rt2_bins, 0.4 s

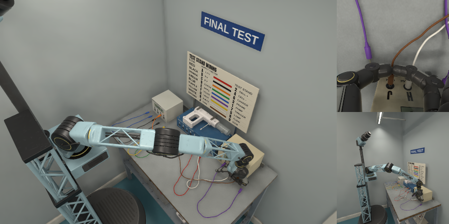R 708 -593 36, 2 0 -100, -3 100 0, 0, tips 0 -13 159, 30 116 164, 0 8 161, -30 96 176. Camera -35 -910 1326, 45 56 -69, 76 -65 -4

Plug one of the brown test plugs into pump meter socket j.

0 131 127 128 128 123 141 255 128 127 129 128 128 128 128 128 128 128 128 128
